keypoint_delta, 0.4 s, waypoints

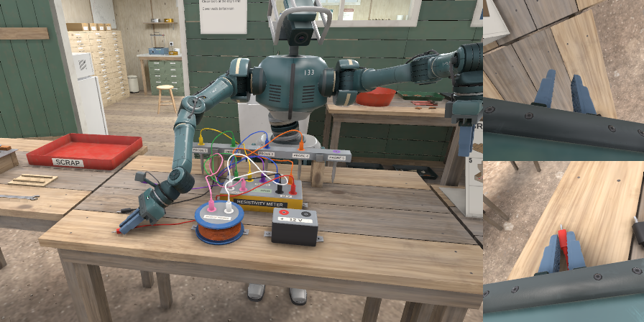R -334 524 732, -77 57 -29, -35 0 94, 12. L 535 268 686, 12 99 -11, -68 1 -73, 26. Base. Camera 539, 0 40 92, 100 0 0

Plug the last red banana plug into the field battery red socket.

R502489500497500513506500490 L500500500 B500500500
